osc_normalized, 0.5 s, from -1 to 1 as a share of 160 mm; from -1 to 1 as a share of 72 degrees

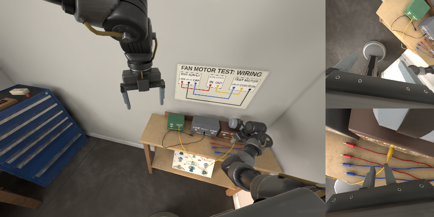R 454 -625 79, 22 1 -98, 4 -100 0, 24. L 456 -26 525, 0 0 -100, 0 -100 0, 110. Camera 133 -19 771, 74 -17 -65, -22 -98 0

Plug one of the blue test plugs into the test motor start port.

[0.048, 0.296, -0.033, -0.016, -0.060, 0.478, 0.56, 0.000, 0.000, 0.000, 0.000, 0.000, 0.000, -1.00]
